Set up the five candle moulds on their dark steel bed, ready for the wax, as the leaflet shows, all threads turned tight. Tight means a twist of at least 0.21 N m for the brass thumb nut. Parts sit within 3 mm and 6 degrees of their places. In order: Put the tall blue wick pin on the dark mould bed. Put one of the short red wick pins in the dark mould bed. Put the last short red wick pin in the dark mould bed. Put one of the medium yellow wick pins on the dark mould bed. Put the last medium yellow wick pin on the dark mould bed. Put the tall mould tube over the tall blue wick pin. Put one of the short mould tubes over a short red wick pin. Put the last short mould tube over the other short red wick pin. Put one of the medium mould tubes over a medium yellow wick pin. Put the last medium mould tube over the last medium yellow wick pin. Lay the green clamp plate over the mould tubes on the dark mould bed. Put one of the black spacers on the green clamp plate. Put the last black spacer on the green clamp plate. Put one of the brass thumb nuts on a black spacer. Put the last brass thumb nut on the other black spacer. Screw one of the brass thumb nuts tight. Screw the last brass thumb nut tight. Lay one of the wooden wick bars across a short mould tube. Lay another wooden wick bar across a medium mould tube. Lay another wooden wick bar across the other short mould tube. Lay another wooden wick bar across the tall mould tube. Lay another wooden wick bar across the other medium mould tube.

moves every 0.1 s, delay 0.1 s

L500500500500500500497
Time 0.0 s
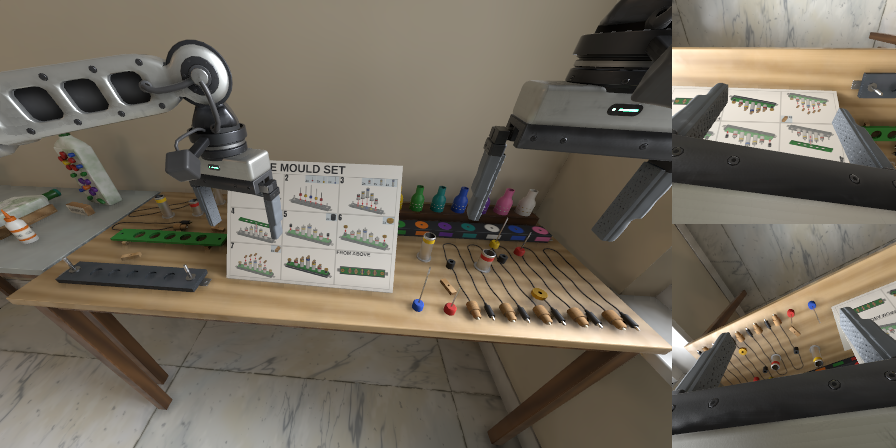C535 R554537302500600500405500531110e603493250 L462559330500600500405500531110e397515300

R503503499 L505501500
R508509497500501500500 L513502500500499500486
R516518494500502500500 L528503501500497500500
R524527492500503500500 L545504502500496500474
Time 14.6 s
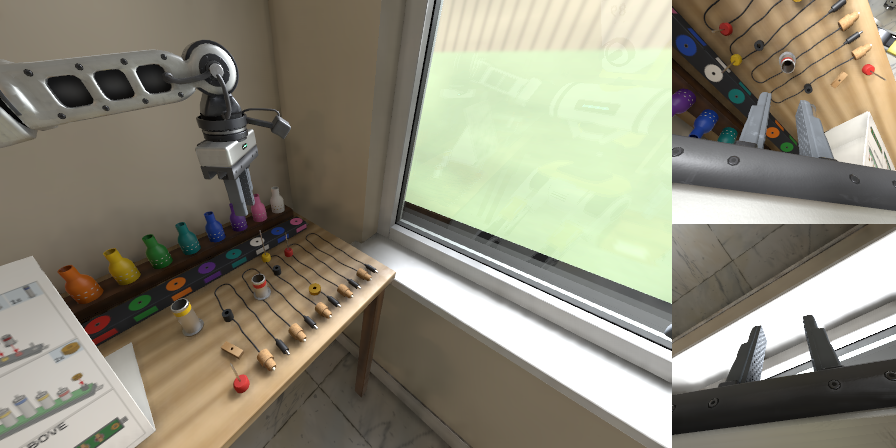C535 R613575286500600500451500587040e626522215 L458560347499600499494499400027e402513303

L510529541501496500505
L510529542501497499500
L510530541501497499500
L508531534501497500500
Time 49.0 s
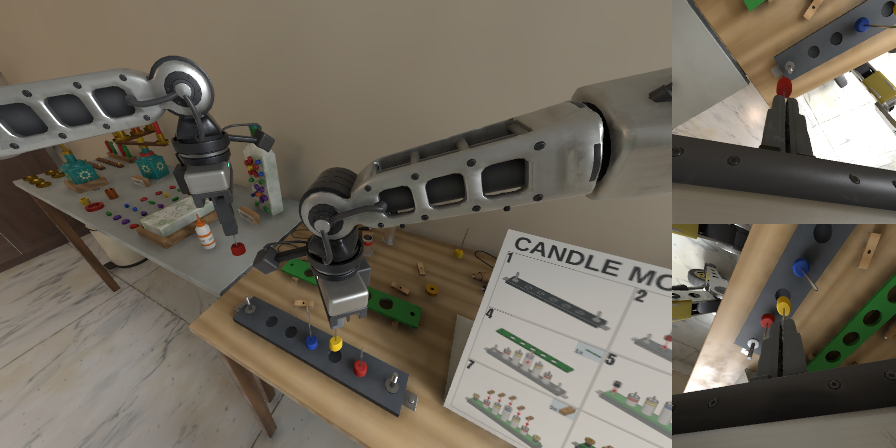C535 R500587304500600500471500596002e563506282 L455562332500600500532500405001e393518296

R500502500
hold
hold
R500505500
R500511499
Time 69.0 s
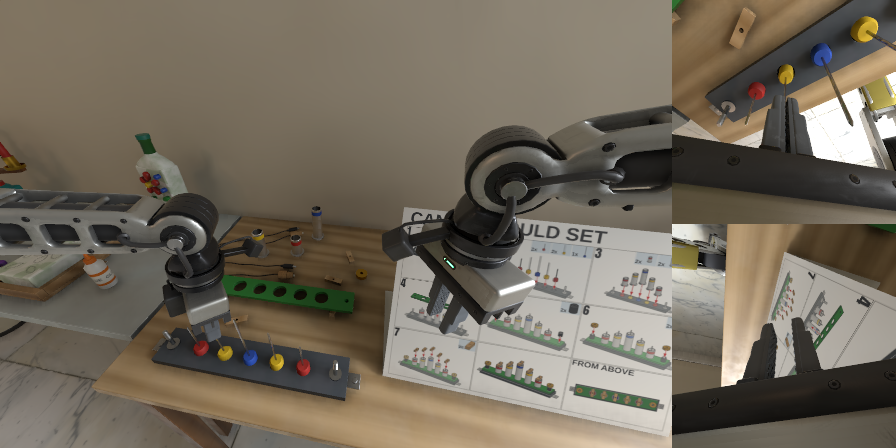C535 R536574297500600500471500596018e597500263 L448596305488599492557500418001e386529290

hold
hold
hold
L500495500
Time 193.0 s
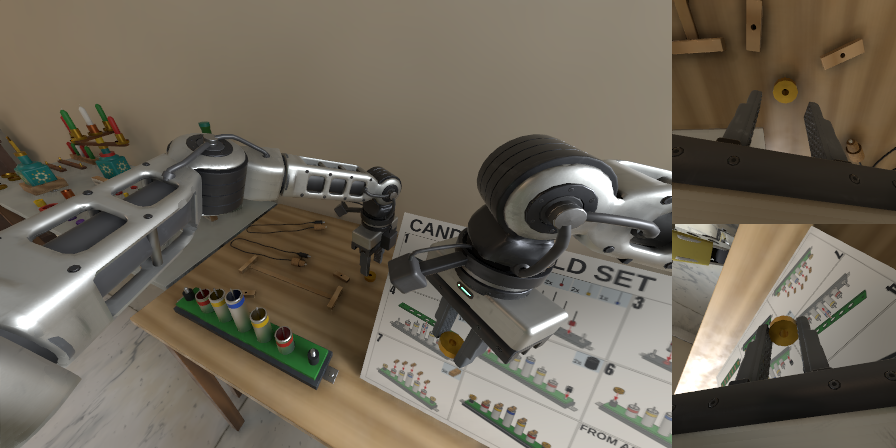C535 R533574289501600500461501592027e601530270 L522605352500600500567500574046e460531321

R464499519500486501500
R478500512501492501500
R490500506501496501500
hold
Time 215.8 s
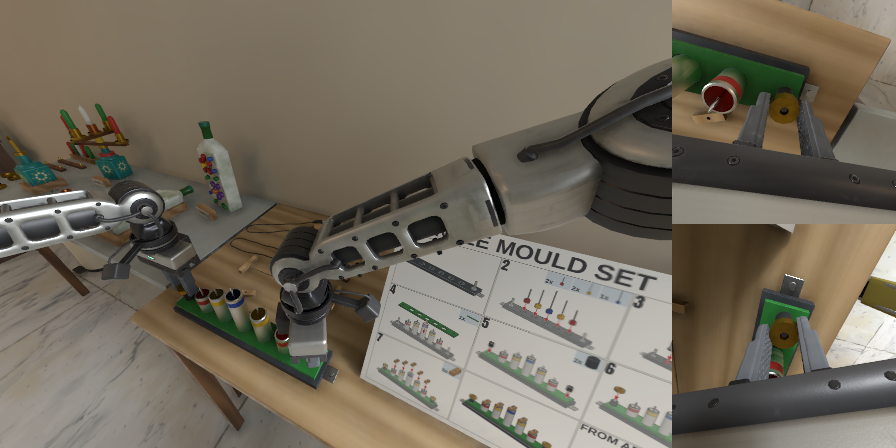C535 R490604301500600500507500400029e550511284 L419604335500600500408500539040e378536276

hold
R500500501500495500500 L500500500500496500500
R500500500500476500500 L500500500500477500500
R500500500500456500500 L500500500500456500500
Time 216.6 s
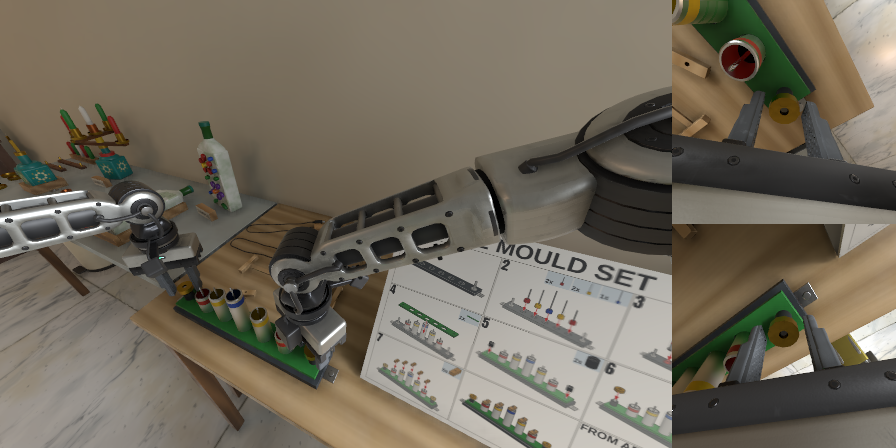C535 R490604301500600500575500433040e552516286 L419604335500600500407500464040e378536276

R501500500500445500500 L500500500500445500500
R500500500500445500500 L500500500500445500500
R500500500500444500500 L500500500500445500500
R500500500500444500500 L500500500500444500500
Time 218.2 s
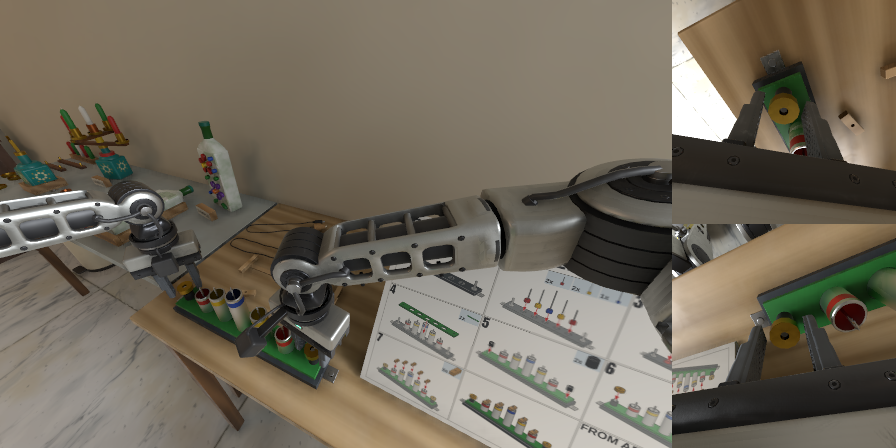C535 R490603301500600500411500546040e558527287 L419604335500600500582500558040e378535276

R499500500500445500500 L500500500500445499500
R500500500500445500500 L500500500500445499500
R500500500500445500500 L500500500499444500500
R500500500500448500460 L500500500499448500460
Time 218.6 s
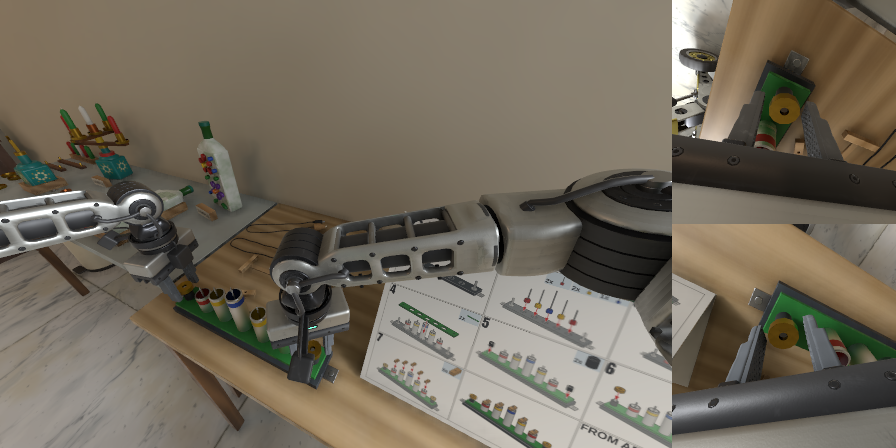C535 R490604301500600500406500465040e558529288 L419604334500600500511500599040e378535276

R500500501500468500500 L500501500500468500500
R500500500500489500500 L500500500
hold
R499500500500504500500 L500500500500504500500
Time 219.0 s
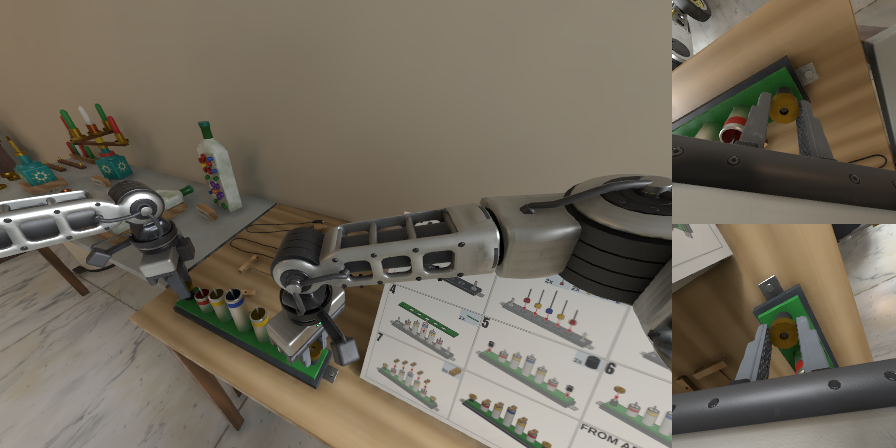C535 R490604301500600500435500424027e559530288 L419604335500600500462500593027e378536276

R499500500500524500500 L500500500500523500500
R499500500500544500500 L500500500500544500500
R499500500500554500500e497495500 L500500500500554500500
R500500500500556500500 L500500500500556500500
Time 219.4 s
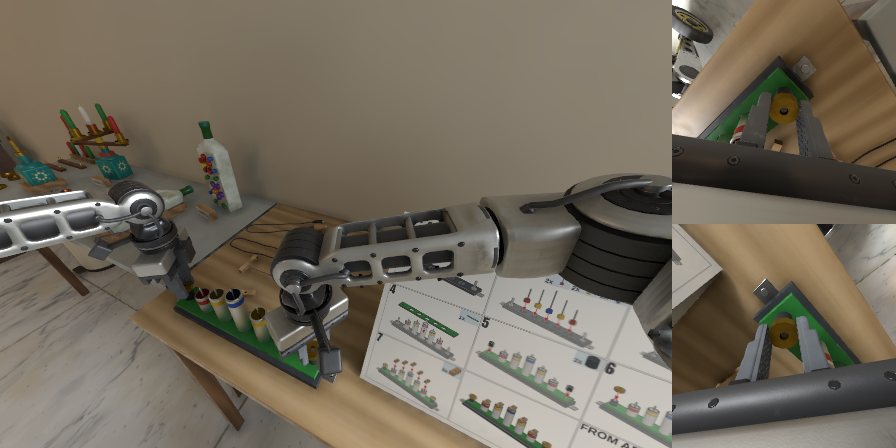C535 R490604301500600500413500451027e558530288 L419604335500600500496500600027e378536276

R500500500500556500500 L500500500500555500500
R500500500500555500500 L500500500500555500500
R500500500500555500500 L500500500500556500500
R500500500500556500500e499493499 L500500500500556500500
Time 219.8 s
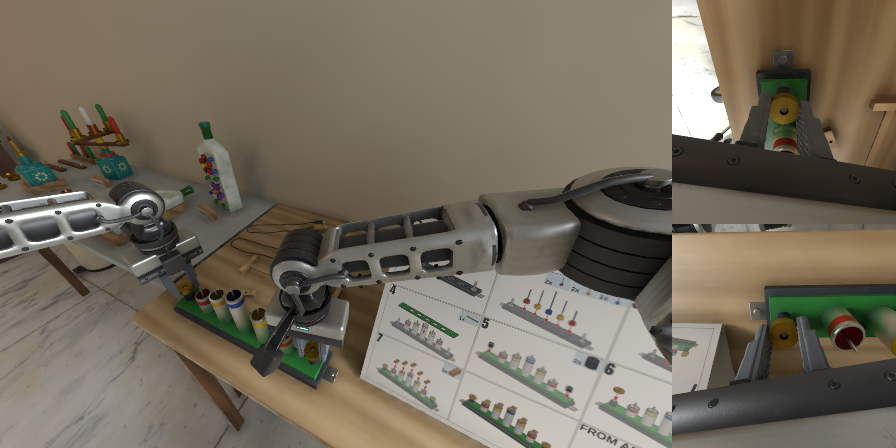C535 R490604301500600500403500523027e558529288 L419604335500600500564500577027e378536276

R500500500500556500500 L500500500501555500500
R500500500500555500500 L500500500501555500500
R500500500500555500500 L500500500500555500500
R500500499500555500500 L500500500500556500500
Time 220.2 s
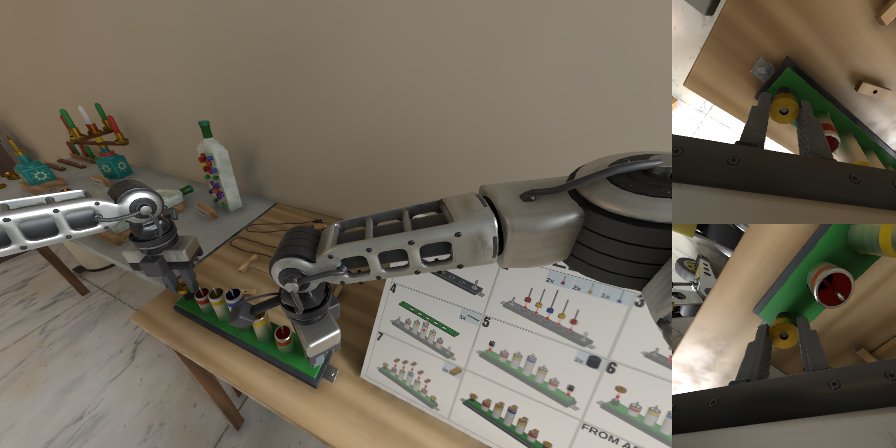C535 R490603301500600500462500592027e557525287 L419603334500600500600500492027e378535276

R500500499500555500500 L500500500501556500500
R500500499500556500500 L500500500501555500500
R500500499500556500500 L500500500500555500500
R500500499500555500500 L500500500500556500500
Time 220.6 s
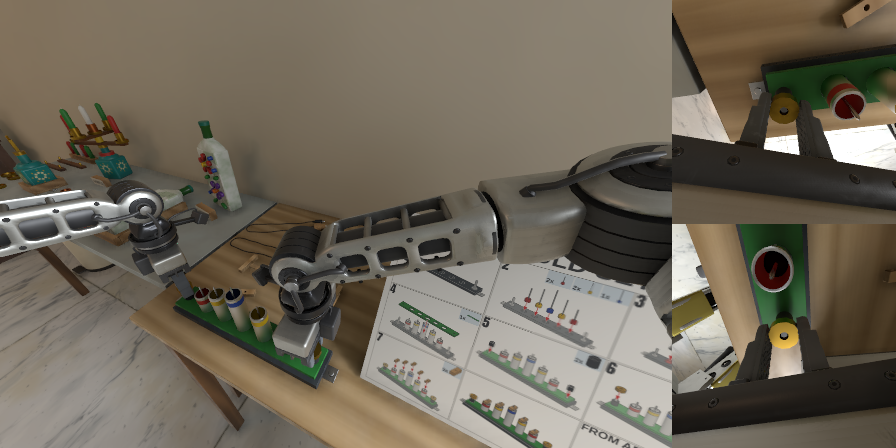C535 R490603301500600500534500594027e556524287 L419603334500600500568500427027e378535276

R500500499500555500500 L500500500501556500500
R500500499500555500500 L500500500501555500500
R500500499500555500500e496488498 L500500500501555500500
R500500499500556500500 L500500500501556500500
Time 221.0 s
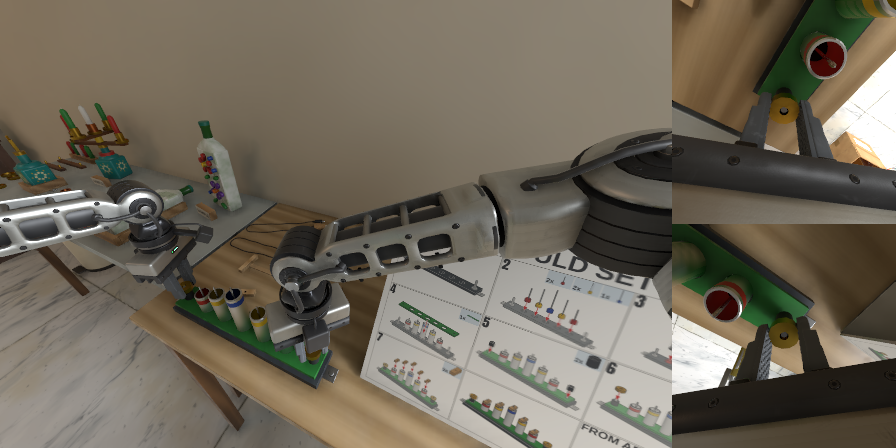C535 R490603301500600500596500527027e555521287 L419604334501600499480500402027e378535276

R500500499500556500500 L500500500501556500500
R500500499500555500500 L500500500501555500500
R500500499500555500500 L500500500501555500500
R500500499500555500500 L500500500501556500500
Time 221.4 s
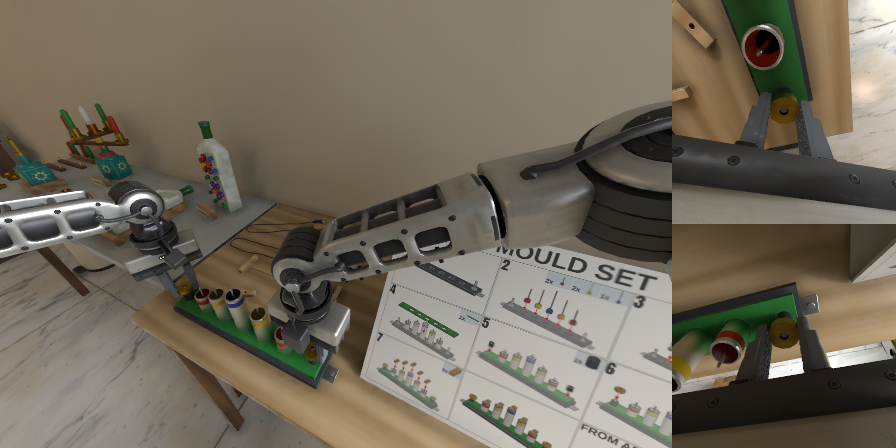C535 R490604301500600500584500446027e553517286 L419604334500600499414500450027e378536276

R499500499500555500500 L500500500501556500500
R499500499500552500500 L500500500501551500500
R499500499500532500500 L500500500500532500500
R499500499500511500500
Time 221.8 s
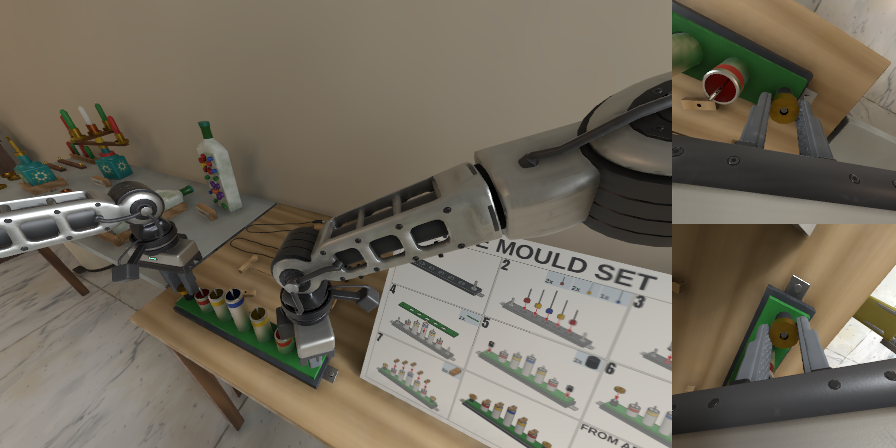C535 R490604301500600500527500404027e551513285 L419604335500600500402500521027e378536276

hold
L500500500500500500500
R499500499500500500513 L500500500500500500513
hold
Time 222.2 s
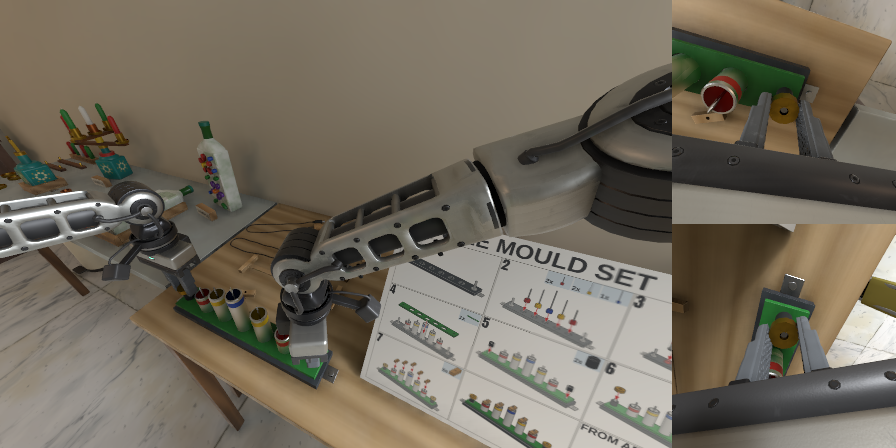C535 R490604301500600500508500400027e550512284 L419604335500600500408500538027e378536276

hold
hold
R500500501500495500500 L500500500500496500500
R500500501500476500500 L500500500500476500500
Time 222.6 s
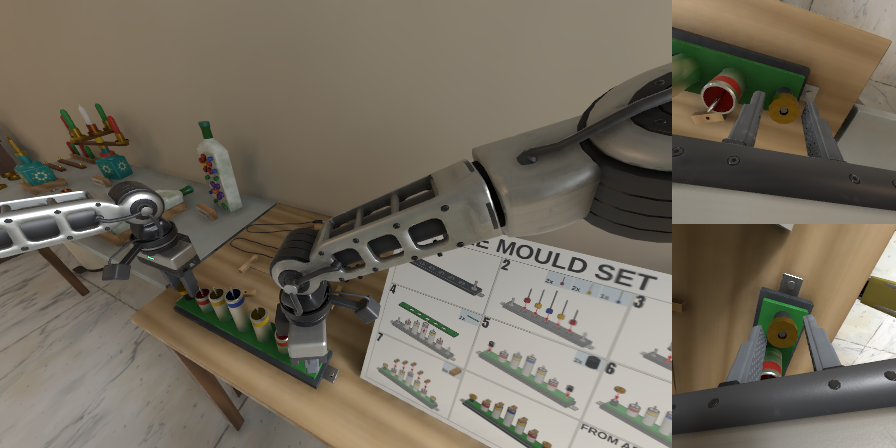C535 R490604301500600500507500400040e550512285 L419604335500600500408500538040e378536276

R500500500500455500500 L500500500500455500500
R501500500500446500500 L500500500500446500500
R501500500500444500500 L500500500500444500500
R500500500500444500500 L500500500500444500500
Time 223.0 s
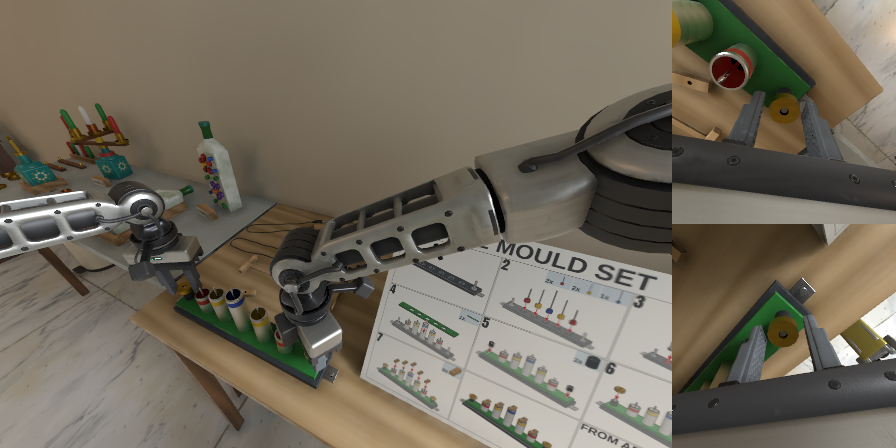C535 R490604301500600500560500420040e552516286 L419604335500600500401500483040e378536276

R499500500500444500500 L500500500500444500500
R500500501501444500500 L500500500500444500500
R500500500501444500500 L500500500500444499500
R500500500500444500500 L500500500500444499500
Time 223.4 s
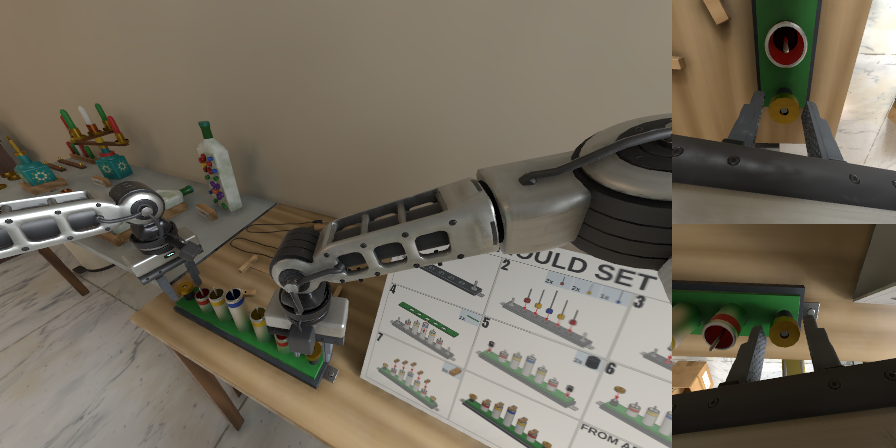C535 R490604301500600500600500493040e555520286 L419604335500600500448500414040e378536276

R500500500500444500500 L500500500500444500500
R500500500500444500500 L500501500500444500500
R500500499500443500500 L500500500500444500500
R500500500500444500500 L500500500500444500500
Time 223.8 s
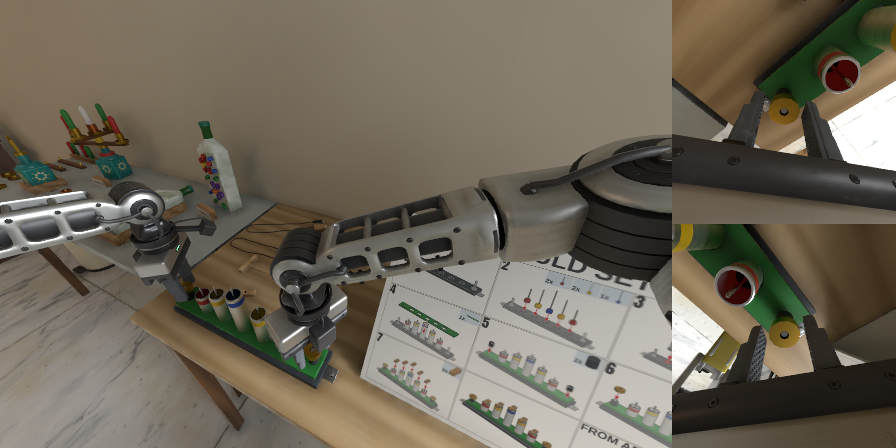C535 R490604301500600500571500571040e556523287 L419604335500600500531500405040e378536276

R500500500500444500500 L500500500500444500500
R500500501500444500500 L500500500500443499500
R500500500500444500500 L500500500500443499500
R500500500500444500500e501501500 L500500500500444500500
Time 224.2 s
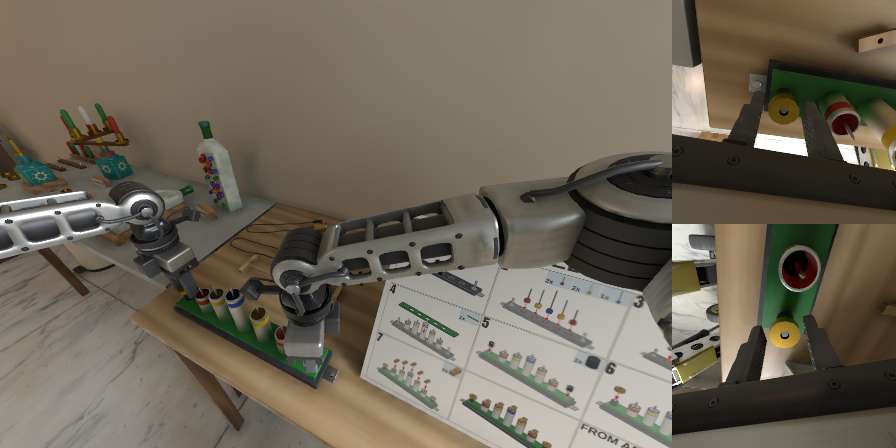C535 R490604301500600500492500600040e557526287 L419604335500600500592500461040e378536276

R500500500500444500500 L500500500500444500500
R500500500500444500500 L500500500500444500500
R500500500500444500500 L500500500499444500500
R500500500500443500500 L500500500499444500500
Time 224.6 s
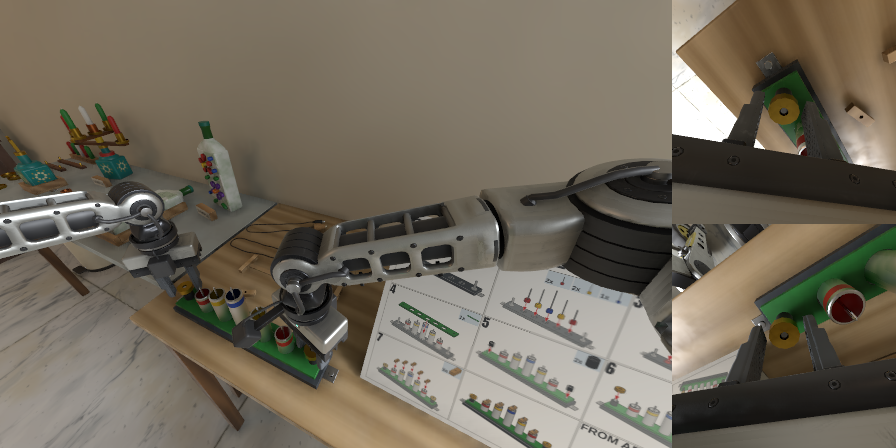C535 R490604301500600500420500560040e558527287 L419604335500600500590500544040e378536276

R500500500500447500460 L500500500500448500460
R500500500500468500500 L500500500500468500500
R500500500500489500500 L500500500500489500500
hold
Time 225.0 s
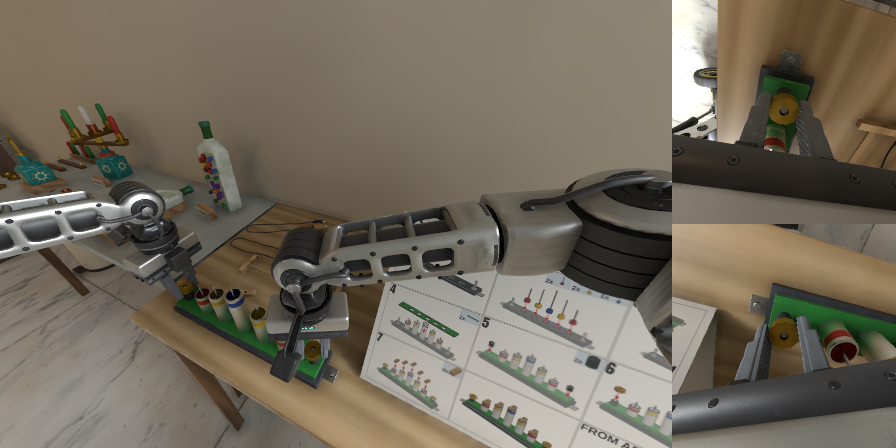C535 R490604301500600500400500493027e558529288 L419604335500600500540500592027e378536276

R500500500500504500500 L500500500500504500500
R500500500500523500500 L500500500500522500500
R500500500500542500500 L500500500500543500500
R500501500500551500500 L500500500500552500500
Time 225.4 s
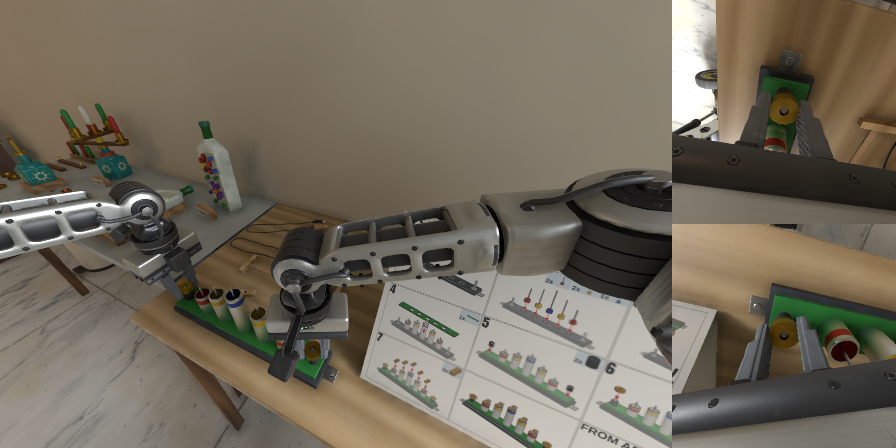C535 R490604301500600500400500507027e558529288 L419604335500600500551500586027e378536276

R500501500500553500500e496495500 L500500500500553500500
R500501500500553500500 L500500500500553500500
R500501500500553500500 L500500500500553500500
R500501500500553500500 L500500500500554500500
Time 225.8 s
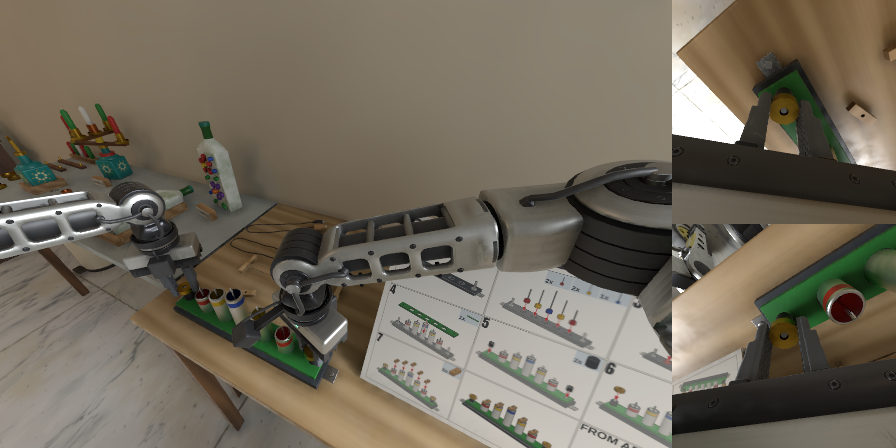C535 R490604301500600500434500576027e558527287 L419604335500600500597500523027e378536276

R501501500500553500500 L500500500500554500500
R501501500500552500500 L500500500500553500500
R501501499500552500500 L500500500500553500500
R501501499500553500500e497492499 L500500500500554500500
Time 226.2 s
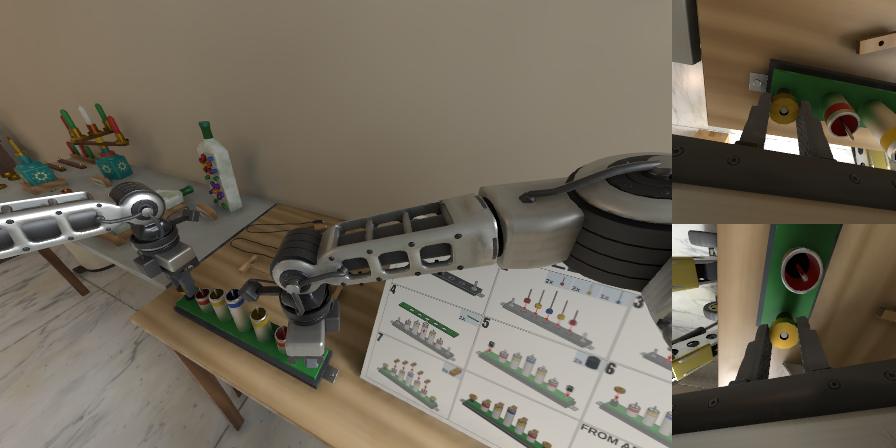C535 R490604301500600500509500600027e557526287 L419604335500600500584500445027e378536276

R501501499500553500500 L500500500500554500500
R501501499500553500500 L500500500500553500500
R500501499500553500500 L500500500501553500500
R500501499500553500500 L500500500501554500500
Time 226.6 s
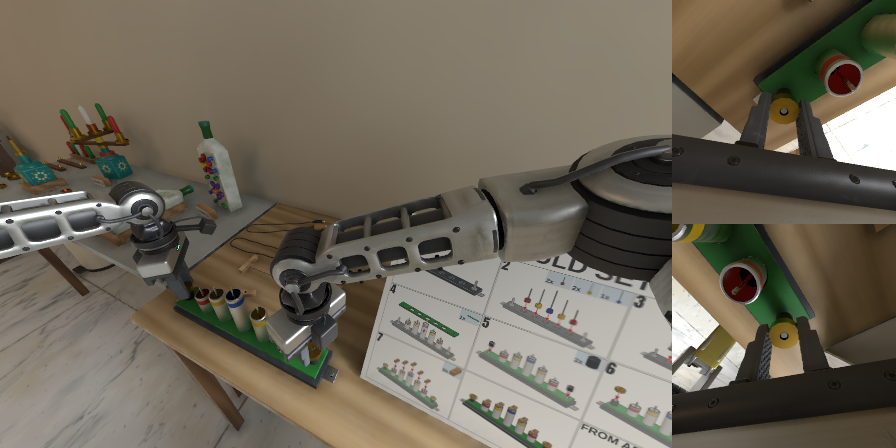C535 R490604301500600500571500570027e556523287 L419604335500600499527499404027e378536276

R500501498500553500500 L500500500500554500500
R500501498500552500500 L500500500500553500500
R500501498500552500500 L500500500501553500500
R500501498500553500500 L500500500501554500500
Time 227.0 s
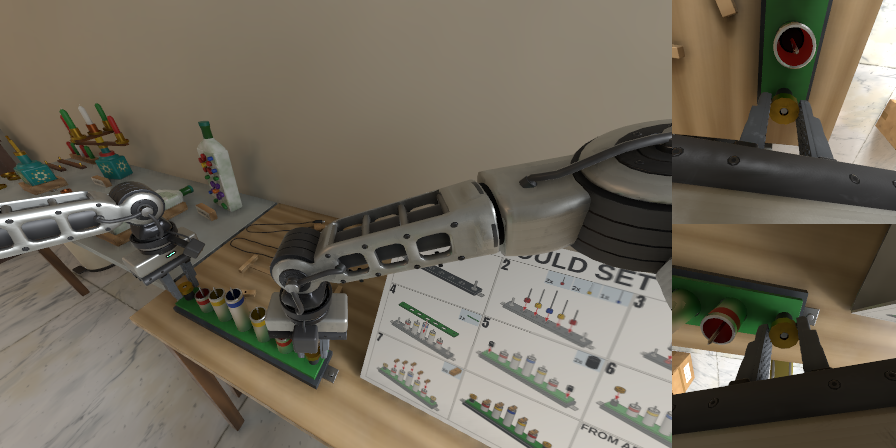C535 R490604301500600500599500487027e555520287 L419604335500600500440500420027e378536276

R500501498500549500500e494490498 L500500500500550500500
R499501499499531500500 L500500500500531500500
R500501499499512500500 L500500500500511500500
hold
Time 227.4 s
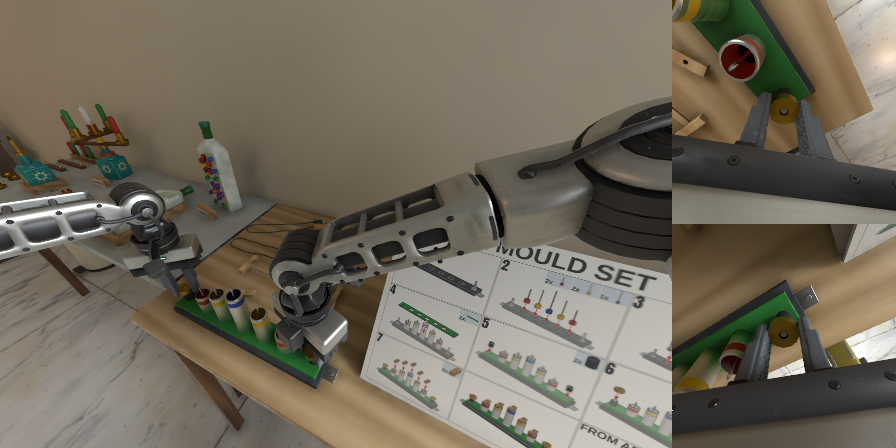C535 R490604301500600500571500430029e553517286 L419604335500600500403500474027e378536276

R500500500500501500500
L500500500500502500500
L500500500500509500500
L500500500500516500500
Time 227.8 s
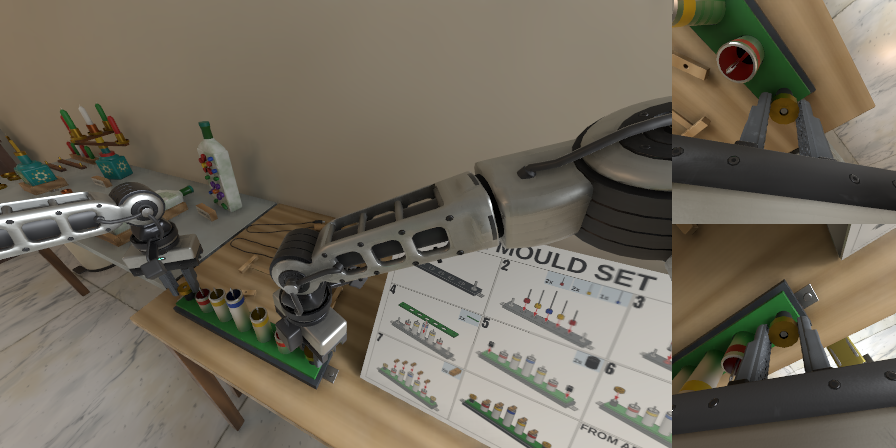C535 R490604301500600500570500429028e553517286 L419604335500600500403500477027e378536276

L500500500500512500500
hold
hold
R500500500500501500512 L500500500500502500513
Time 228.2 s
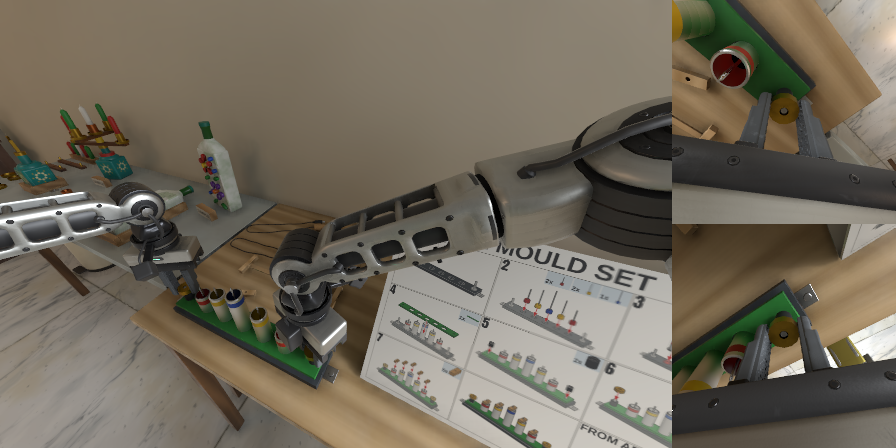C535 R490604301500600500570500429028e553517286 L419604335500600500401500489027e378536276

hold
hold
hold
R500499500 L500499500
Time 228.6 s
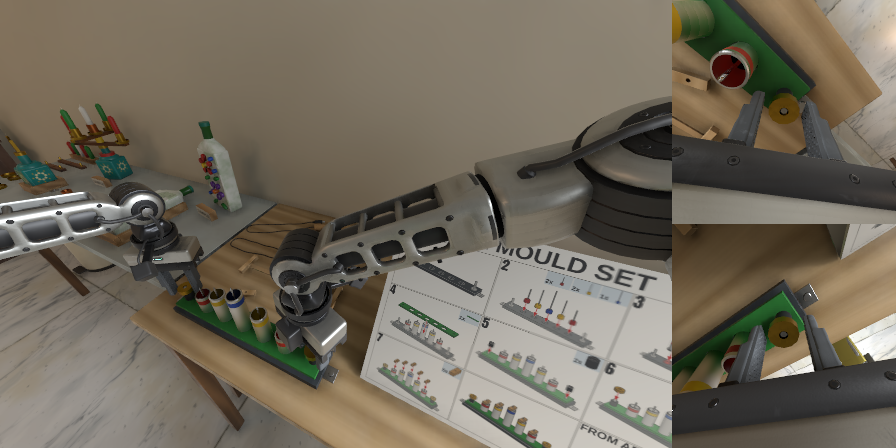C535 R490604301500600500569500428040e553517286 L419604335500600500400500490040e378536276

R500494500 L500492500
R501487500 L502482501
R502476499 L514475505499494500500
R505466499 L530474510498488499504e512525524
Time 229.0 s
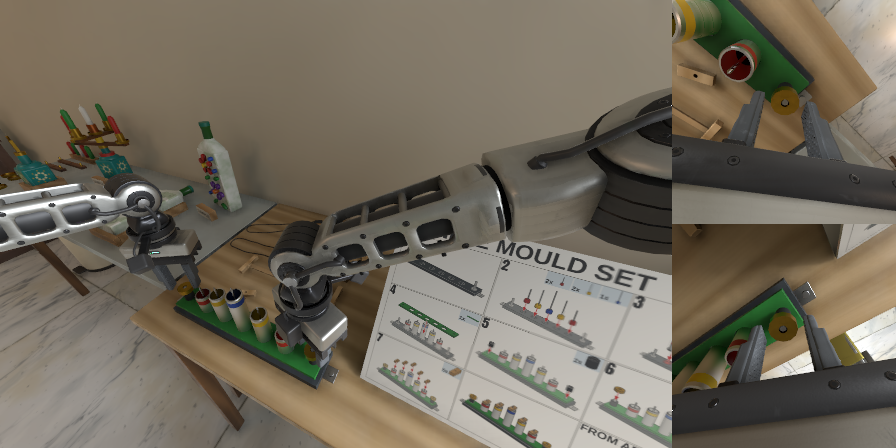C535 R490600301500600500569500428040e553515286 L420599335500600500401500489040e378535276

R513462499 L546485516496482499500e524536539
R521462498 L557496520495477499505e537542548
R524465497 L563503522495474498500
R522469497 L563504522495474497503e546524542
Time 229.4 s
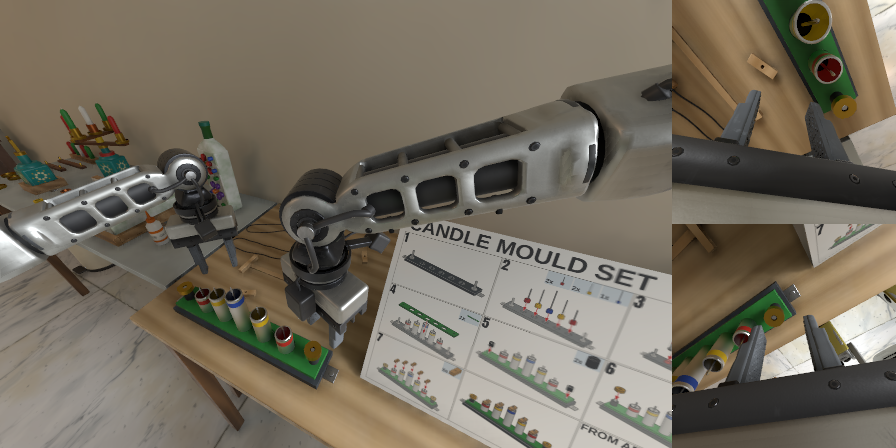C535 R497583300500600500569500428040e561506282 L441594342503600494408500460048e388550291

R517477498 L563504522495475497500e545509538
R511486499 L563503522496475497503e546505533
R505494499 L564503523497474496500
L564504523497474495503
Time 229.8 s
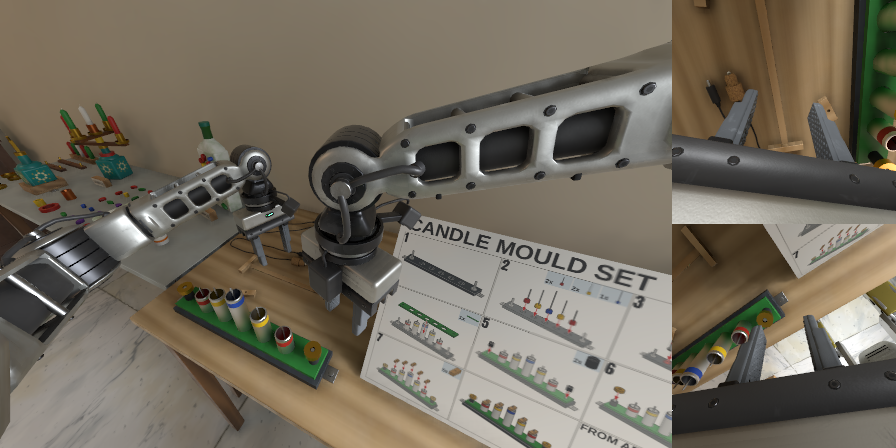C535 R503574299500600500569500428040e570501278 L469595352510599489430499428054e410557308

L564504523498474495500
L564504524498474495503
L564504525499474494500
L562505524500475494500
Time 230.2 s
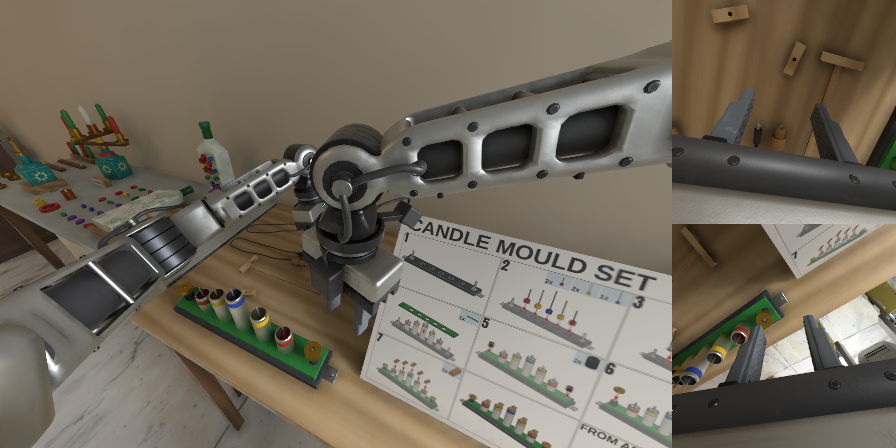C535 R503574299500600500569500428040e570501278 L498596362521597491463499407060e433558317

L556510522500477494500
L547516519500481495500
L527520512500489497500
L508519505501496499503
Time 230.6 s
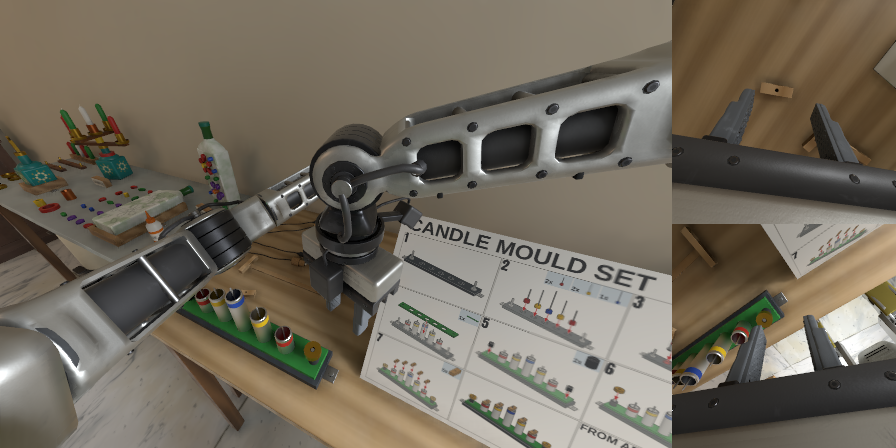C535 R503574299500600500569500428040e570501278 L521601370529596497493499400060e454557319

L499513502
L499505501
hold
hold
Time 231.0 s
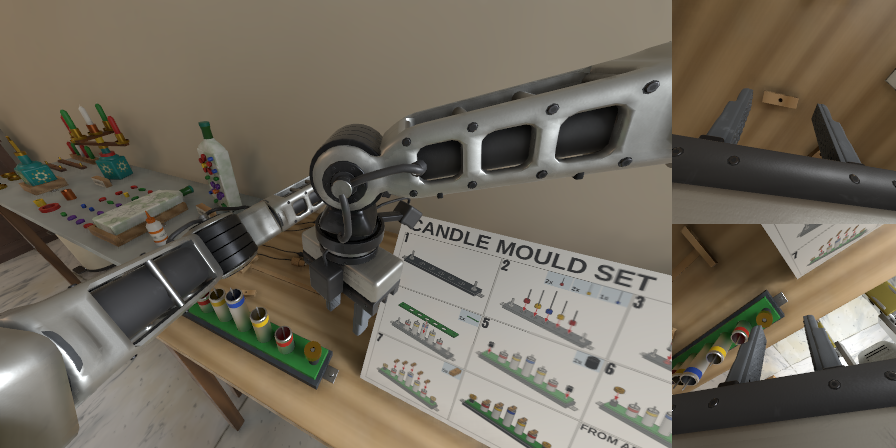C535 R503574299500600500569500428040e570501278 L521605371529596498495500400063e457558318

hold
hold
L501507500
L501513501
L501518501
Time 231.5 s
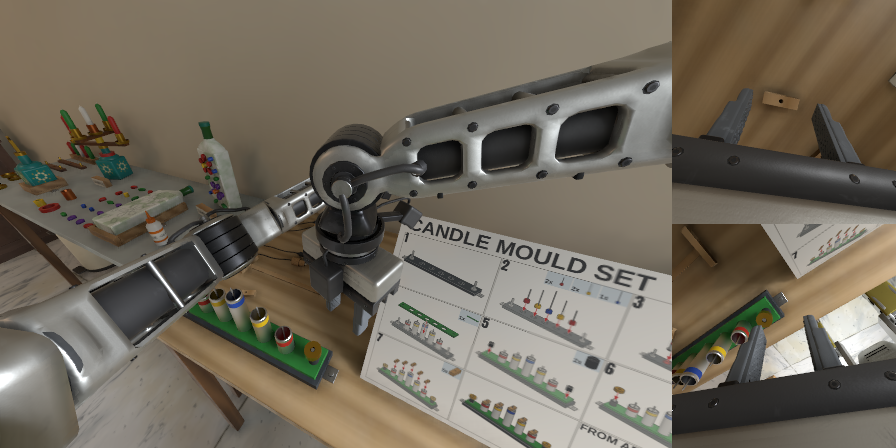C535 R503574299500600500569500428040e570501278 L521607371529596498495500400063e457558318

L501519500
L500515500
L500509500
L500505500
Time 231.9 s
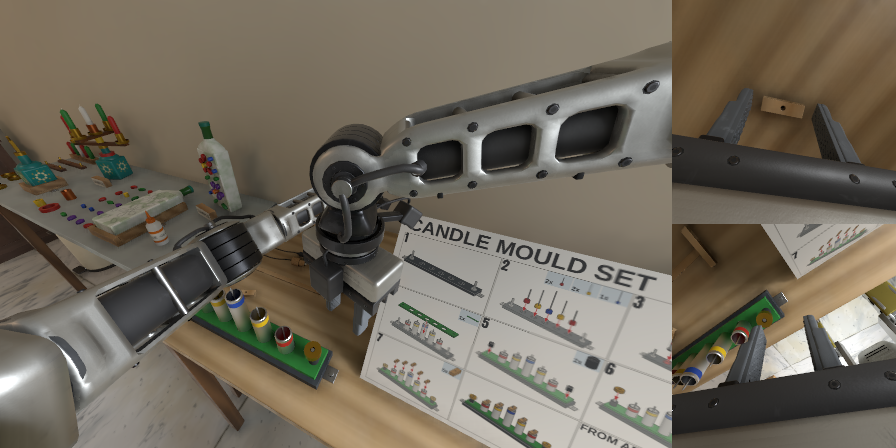C535 R503574299500600500569500428040e570501278 L522614371529596498495500400063e459561317

hold
hold
L500499500500500499460
L500499500500500499460
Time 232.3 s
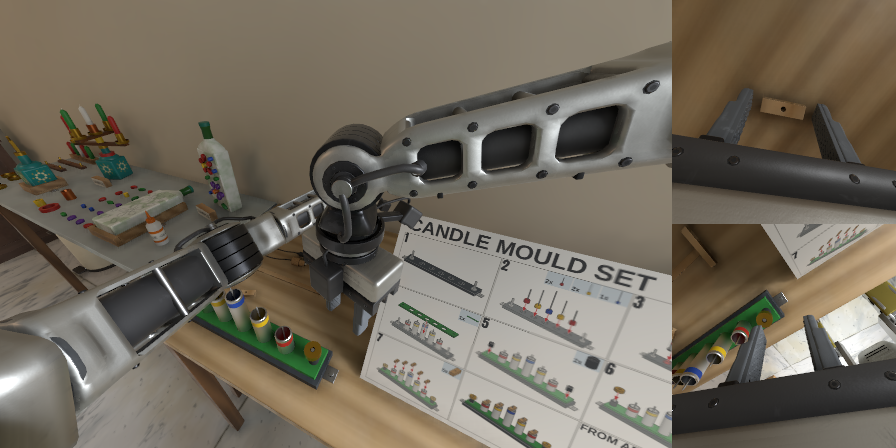C535 R503574299500600500569500428040e570501278 L522615371529596498495500400063e459561317

L500500500500500500460
L500500500500500500490
L500500500500500500490
L500500500500500500490
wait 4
L500492500
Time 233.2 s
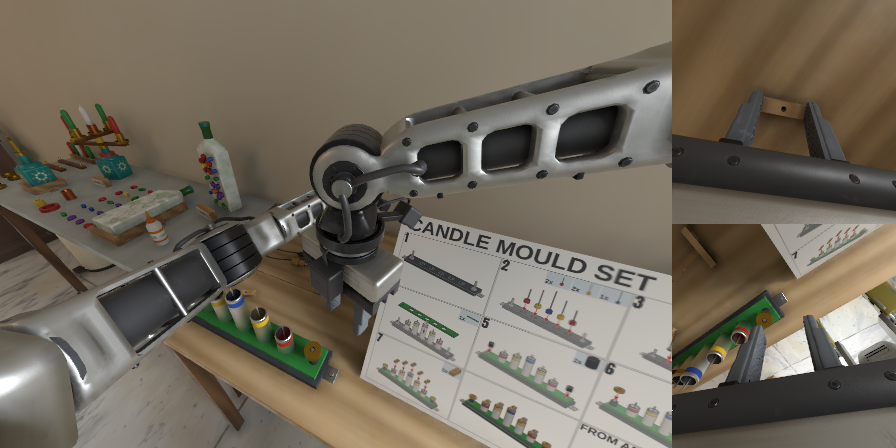C535 R503574299500600500569500428040e570501278 L522615371530595498495500400043e459561317

L498483500
L488472495500501500500
L477466489500503500500e468500503
L462471481500505500500e455506499
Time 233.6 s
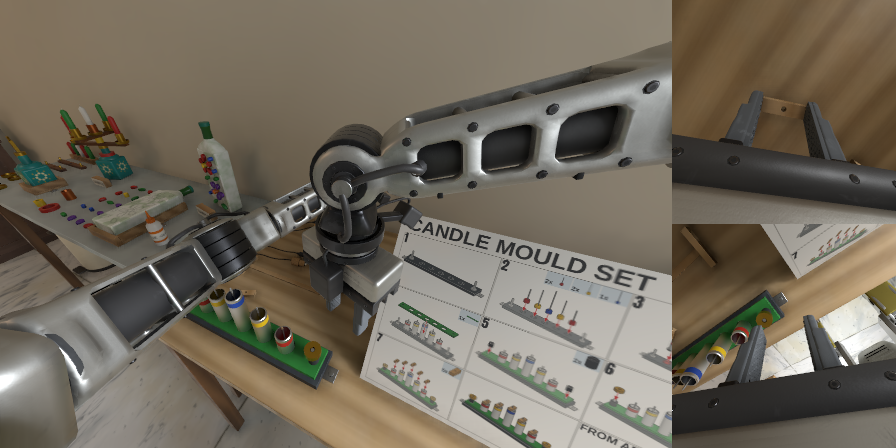C535 R503575299500600500569500428040e570501278 L519608370530595498494500400043e454560318

L450481475499507500500
L444485473499507500500
L444485472499507500500
L445484471499508500500
